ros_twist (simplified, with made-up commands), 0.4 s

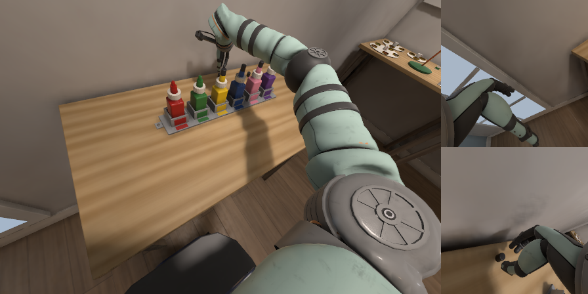R 724 -444 53, -1 1 -100, 59 -80 -1, 27, tips 12 19 104, 18 59 105, 3 60 105. L 442 388 285, 0 0 -100, -95 -30 0, 81, tips 13 10 103, 18 -89 104, 3 -90 105. Base. Camera 218 -46 405, 38 -41 -83, -53 -83 17

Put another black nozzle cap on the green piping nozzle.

right_twist: {linear: {x: 0.008, y: -0.007, z: -0.010}, angular: {x: 0.00, y: 0.00, z: -0.05}}
right_gripper: {position: 0.027}
right_thumb: {thumb_x: 0.000, thumb_y: 0.000, thumb_z: 0.000}
right_index: {index_x: 0.000, index_y: 0.000, index_z: 0.000}
right_middle: {middle_x: 0.000, middle_y: 0.000, middle_z: 0.000}
left_twist: {linear: {x: -0.001, y: 0.000, z: 0.000}, angular: {x: 0.00, y: 0.00, z: 0.00}}
left_gripper: {position: 0.081}
left_thumb: {thumb_x: 0.000, thumb_y: 0.000, thumb_z: 0.000}
left_index: {index_x: 0.000, index_y: 0.000, index_z: 0.000}
left_middle: {middle_x: 0.000, middle_y: 0.000, middle_z: 0.000}
cmd_vel: {linear: {x: 0.000, y: 0.000}, angular: {z: 0.000}}
